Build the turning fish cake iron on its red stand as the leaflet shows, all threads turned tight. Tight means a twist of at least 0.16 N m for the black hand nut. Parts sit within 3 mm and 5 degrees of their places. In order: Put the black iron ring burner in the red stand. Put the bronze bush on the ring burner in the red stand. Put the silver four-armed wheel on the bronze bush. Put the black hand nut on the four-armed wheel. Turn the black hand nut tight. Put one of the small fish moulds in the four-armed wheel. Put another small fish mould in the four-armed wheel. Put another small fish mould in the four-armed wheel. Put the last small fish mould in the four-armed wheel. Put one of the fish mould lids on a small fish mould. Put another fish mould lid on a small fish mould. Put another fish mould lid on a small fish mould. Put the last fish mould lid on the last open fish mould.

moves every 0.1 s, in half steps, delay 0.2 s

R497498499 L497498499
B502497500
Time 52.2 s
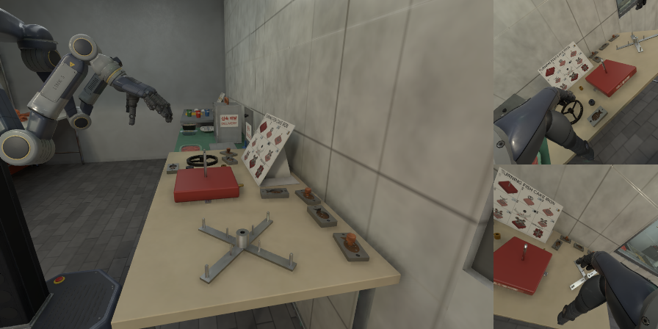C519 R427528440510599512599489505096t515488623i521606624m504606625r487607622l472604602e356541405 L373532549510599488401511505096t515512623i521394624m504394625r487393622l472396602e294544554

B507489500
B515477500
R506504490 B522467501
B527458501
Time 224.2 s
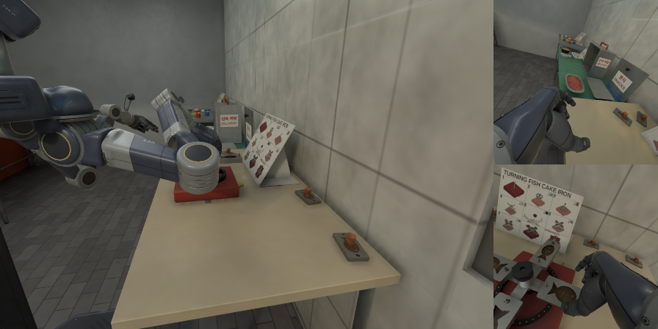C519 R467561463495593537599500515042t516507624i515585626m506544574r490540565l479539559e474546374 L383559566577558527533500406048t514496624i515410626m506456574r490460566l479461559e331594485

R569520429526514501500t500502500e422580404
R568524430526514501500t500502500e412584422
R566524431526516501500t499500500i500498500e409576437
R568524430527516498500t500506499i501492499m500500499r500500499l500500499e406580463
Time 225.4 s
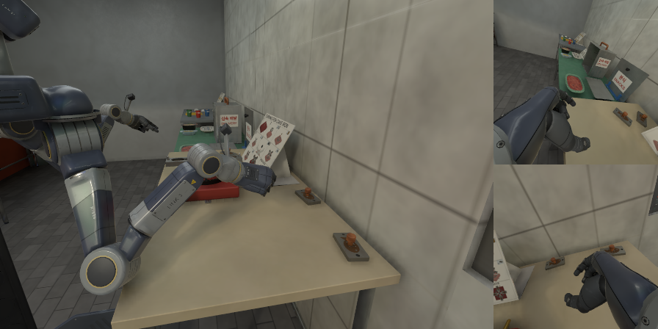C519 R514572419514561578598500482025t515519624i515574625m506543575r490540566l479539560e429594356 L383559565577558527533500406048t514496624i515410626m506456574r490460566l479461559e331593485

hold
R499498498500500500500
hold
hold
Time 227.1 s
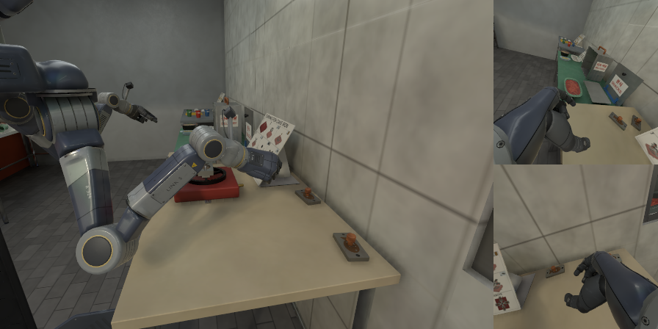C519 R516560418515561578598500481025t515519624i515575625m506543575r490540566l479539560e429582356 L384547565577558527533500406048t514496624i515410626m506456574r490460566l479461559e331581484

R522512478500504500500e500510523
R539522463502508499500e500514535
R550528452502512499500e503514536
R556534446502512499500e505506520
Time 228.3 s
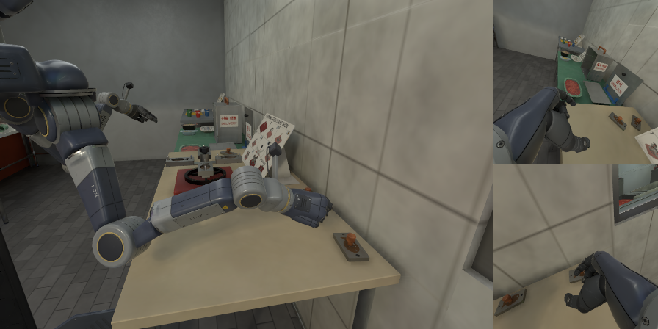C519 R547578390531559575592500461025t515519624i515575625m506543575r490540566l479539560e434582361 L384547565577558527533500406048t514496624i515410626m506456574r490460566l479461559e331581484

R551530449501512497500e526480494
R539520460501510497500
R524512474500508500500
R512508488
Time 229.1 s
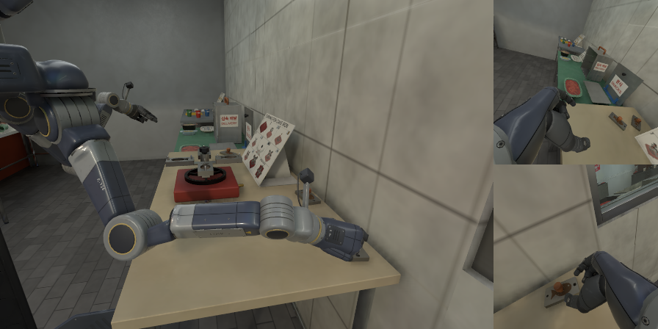C519 R562587376540558571587500451025t515519624i515575625m506543575r490540566l479539560e442575359 L384547565577558527533500406048t514496624i515410626m506456574r490460566l479461559e331581484

R505504509
R515510521
R526518536
R533526548501500497500
R534534550
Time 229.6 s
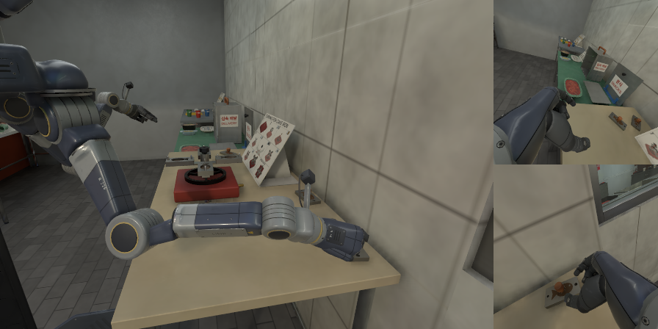C519 R564589378540558571587500451025t515519624i515575625m506543575r490540566l479539560e443575360 L383547565577558527533500406048t514496624i515410626m506456574r490460566l479461559e331581484

R530538543t500505500i500497500
R519532528500502500500t500512500i500489500
R508524514t500512500i500489500
R500514504t500511500i501488500
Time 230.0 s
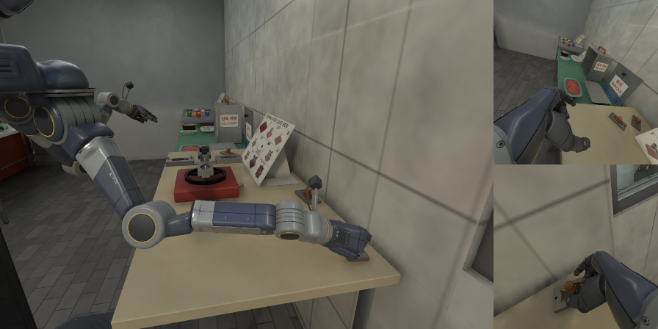C519 R572596388540557572587500451023t515520624i515574625m506543575r490540566l479539560e449572365 L384547565577558527533500406048t514496624i515410626m506456574r490460566l479461559e331581484

Rt500501499i500498499m500500499r500500499
Rt500508497i501492497m500500498r500500498l500500498
Rt501516494i502484494m500500497r500500497l500500497
Rt501519493i503482493m500500497r500500497
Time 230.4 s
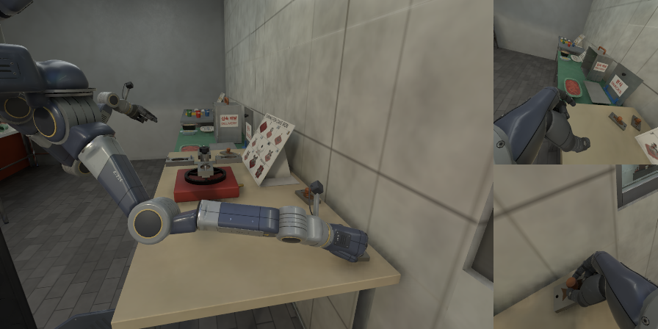C519 R573600390541557571587500451009t515530625i515565626m506543574r490540566l479539560e451572367 L383547565577558527533500406048t514496624i515410626m506456574r490460566l479461559e331581484

Rt501520493i503481493m500500497r500500497l501500497
Rm500500497r500500497
Rm500500497r500500497l501501498
R498494501m500500497r500500497l500500498
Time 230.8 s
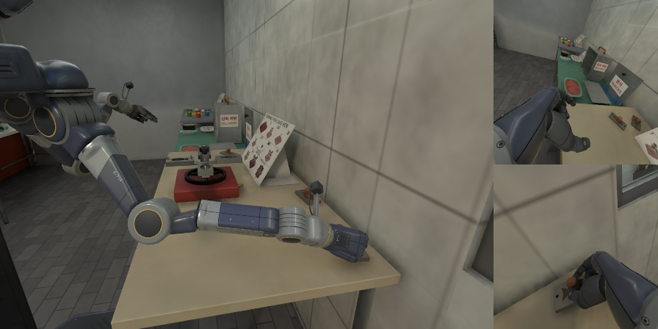C519 R573600390541557571587500451007t516531624i515563625m506544571r490540563l479539556e451572367 L384547565577558527533500406048t514496624i515410626m506456574r490460566l479461559e331581484

R493480504500498500500
R488464512500494500500t502519494m500500497r500501497l500500498
R473450530500484500500e492502486
R455446550500476500500m500500497l500501499e487506487
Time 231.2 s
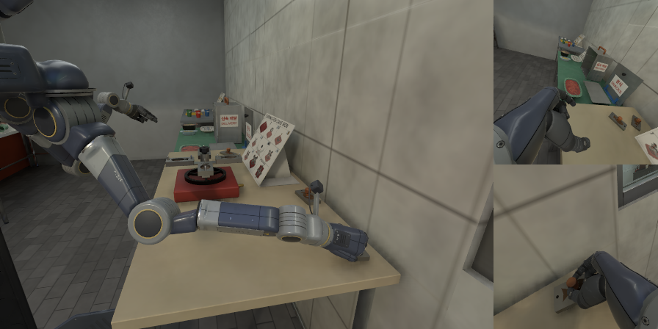C519 R573599390540557572587500451007t514531624i515563625m506544567r490540559l479539554e450572367 L384547565577558527533500406048t514496624i515410626m506456574r490460566l479461559e331581484

R444448563500470500500e484510493
R441452570502466499500m500501498r499501499l500501499e489508497
R441456570502464499500e495504499
R440458571500464500500e498502501
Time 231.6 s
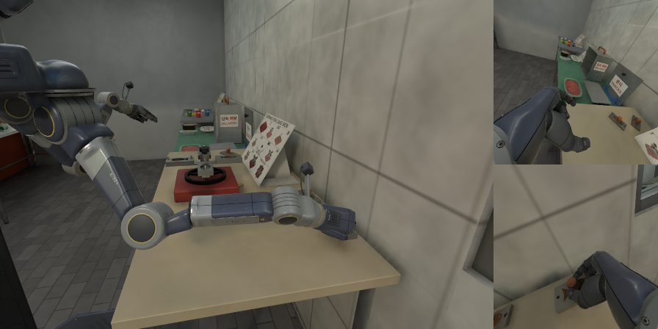C519 R564589400528558577594500465007t514531624i515563625m506544564r490541557l479540552e448574365 L384547565577558527533500406048t514496624i515410626m506456574r490460566l479461559e331581484

R439458573500466500500r500502499l500501499e503498501
R439458573500466500500
R441458572500464500500
R441458572500464500500
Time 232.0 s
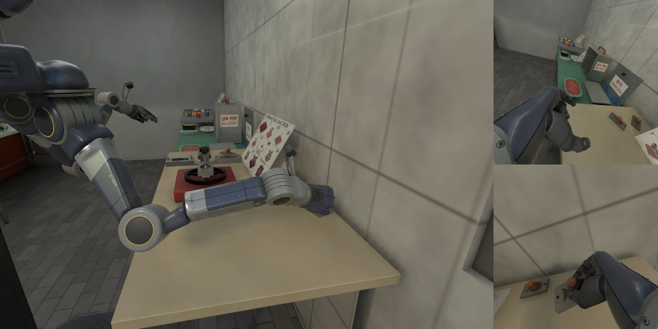C519 R551581416508558581600500490008t514531624i515563625m506545563r490542556l478541551e446575365 L384547565577558527533500406048t514496624i515410626m506456574r490460566l479461559e331581484

R441460572501464502500
R439462573501464502500
R439466573502466499500e519488512
R438466576502466499500e522486513
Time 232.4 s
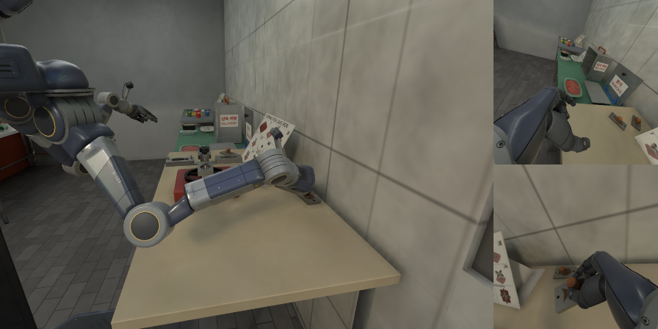C519 R537572432486558580599501517008t514531624i515563625m506545563r490543556l478542550e449573366 L384547565577558527533500406048t514496624i515410626m506456574r490460566l479461559e331581484

R438470576500464500500e524482521
R436472577500464500500e525482527
R436474577500464500500t504519494i503482494e525482530
R436478577500464500500e528480535
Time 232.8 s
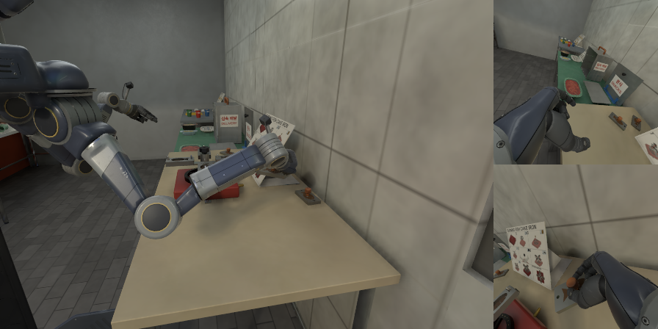C519 R524566449465558574591501542008t514531624i515563625m506545563r490543556l478542550e453570370 L384547565577558527533500406048t514496624i515410626m506456574r490460566l479461559e331581484

R436478577500464500500e528478539
R435478578500464500500e527476545
R436480577500466500500e525474550
R436480577500466500500e523472554
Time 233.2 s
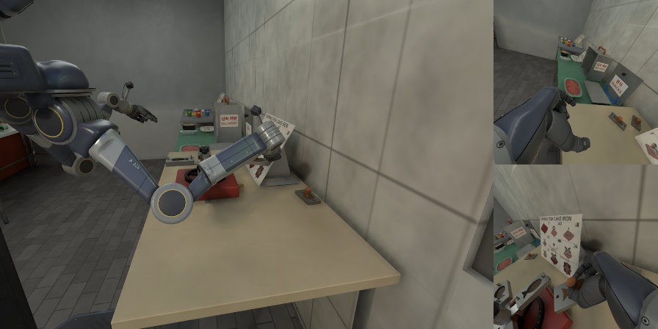C519 R509561466447558562576501565008t515531624i515564625m506545563r490543556l478542550e459566377 L384547565577558527533500406048t514496624i515410626m506456574r490460566l479461559e331581485

R437482574500466500500e522470557
R441484572500468500500
R442488571500468500500
R445494565500470500500
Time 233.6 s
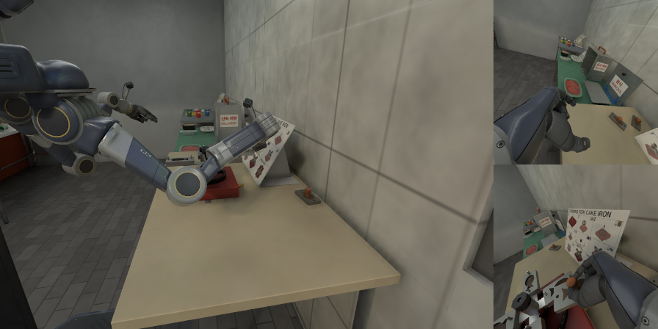C519 R495558482432558545556501583008t516531624i515564625m506545563r490543556l478542550e464560388 L384547565577558527534500406048t514496624i515410626m506456574r490460566l479461559e331581484

R461508544500480500500
R478518522500492500500
R491518505500498500500
R497510499
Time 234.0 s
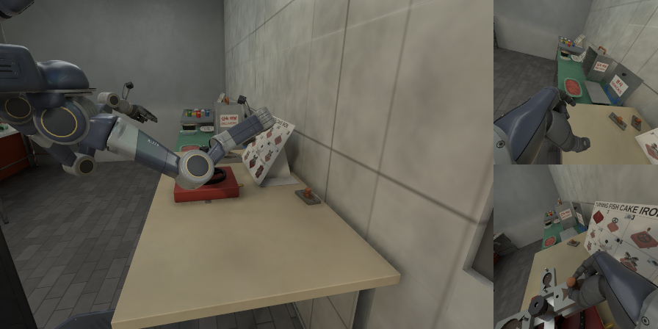C519 R484558495424558530538502593008t516531624i515564625m506545563r490543556l478542550e465555401 L383547566577558527534500406048t514496624i515410626m506456574r490460566l479461559e331581484

hold
hold
hold
R500502496504502502500
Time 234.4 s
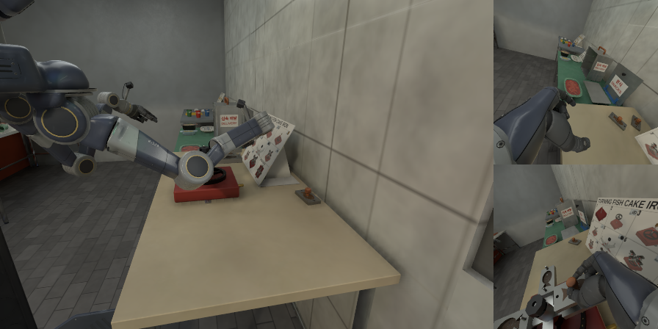C519 R483561496424558529537502593008t516531624i515564625m506545563r490543556l478542550e465556402 L384547565577558527533500406048t514496624i515410626m506456574r490460566l479461559e331581484

R503506493508504505500
R503504493507502503500
hold
hold
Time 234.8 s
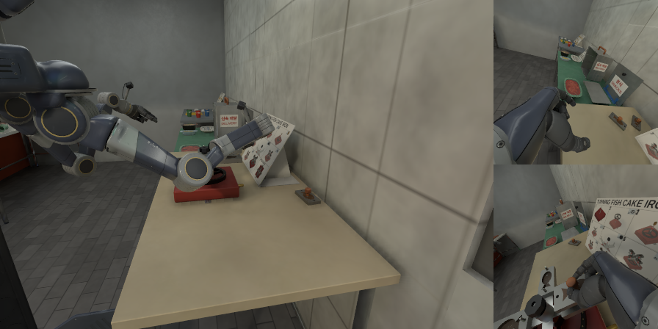C519 R484561496423556531538500593008t516531624i515564625m506545563r490543556l478542550e464558401 L383547566577558527533500406048t514496624i515410626m506456574r490460566l479461559e331581484

hold
R497500499
R497504499
R497506499
R497508499501502502500
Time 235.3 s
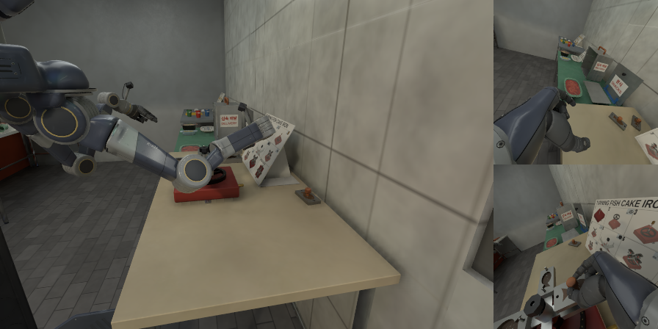C519 R484562496423555532538499593008t516531624i515564625m506545563r490543556l478542550e464558401 L383547566577558527533500406048t514496624i515410626m506456574r490460566l479461559e331581484

R497508499
R496508498500500500500
R496508498
R497510499
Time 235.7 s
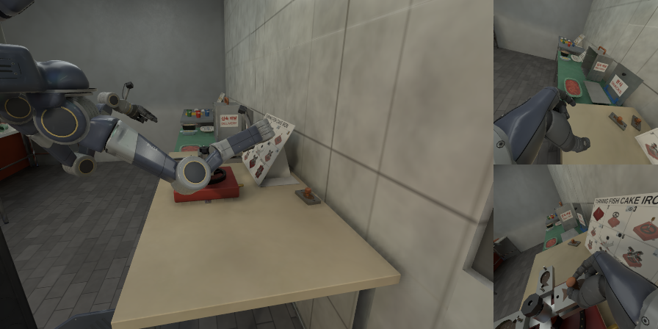C519 R484564496423555533539499592008t516531624i515564625m506545563r490543556l478542550e463559401 L384547565577558527533500406048t514496624i515410626m506456574r490460566l479461559e331581484

R499510498
R499508498
R499506498
hold
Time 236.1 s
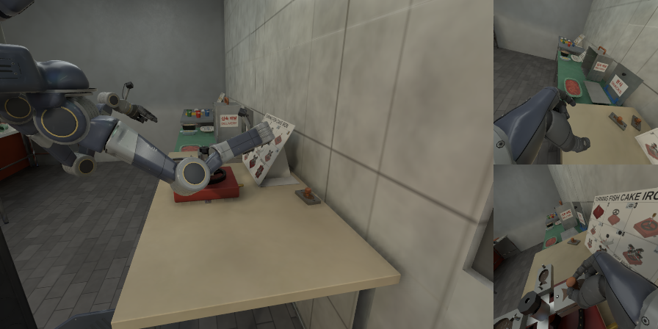C519 R484567496423555532538499592008t516531624i515564625m506545563r490543556l478542550e462560401 L384547566577558527533500406048t514496624i515410626m506456574r490460566l479461559e331581484

hold
hold
R497498499
hold
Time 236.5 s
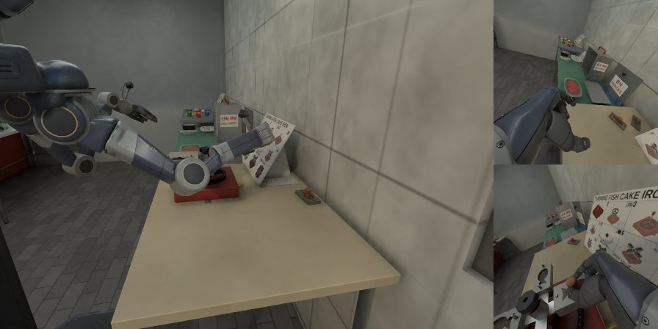C519 R484567496423555533538499592008t516531624i515564625m506545563r490543556l478542550e462560401 L383547565577558527533500406048t514496624i515410626m506456574r490460566l479461559e331581484

hold
Rt501518494i503480493
Rt500511497i502488497
R496500498502500503500t500502500i500498500
R496500498503500505500t500499500i500501500
R496502498501500506500t500498500i500502500
R497500499501500506500t500497500i500503500
Rt500493500i500506500m500500502r500499501l500499501
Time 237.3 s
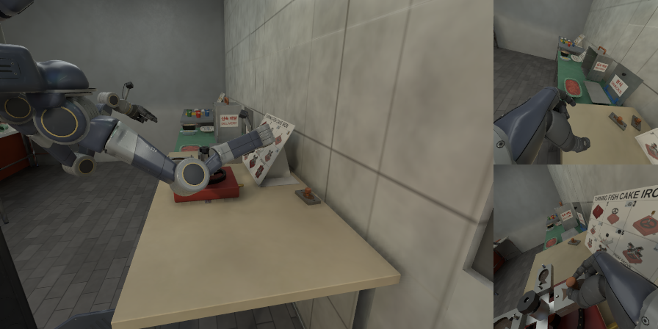C519 R484567496422553533538499592010t516530624i515565625m506545563r490543556l478542550e462561401 L383547565577558527533500406048t514496624i515410626m506456574r490460566l479461559e331581484

Rt500492500i500506500m500499506r500499502l501497503
Rt499494500m500498507r500498506l500499504
Rm500499507r500499504l500499503
R501492497m500500505l501500505
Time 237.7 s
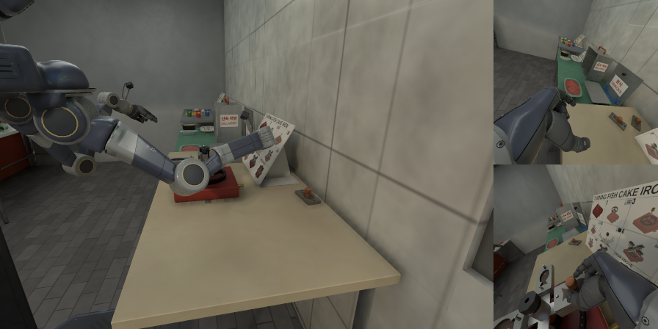C519 R484567496420550533538499592019t516523624i515571625m506544565r490542557l478540552e462561401 L383547566577558527533500406048t514496624i515410626m506456574r490460566l479461559e331581484

R507478491502504499500r500498503
R521472481501512497500t500498500i500502500m500500502r500498503l501500504
R544480465499522498500r500499503l500500502
R563492453499530498500i500501500
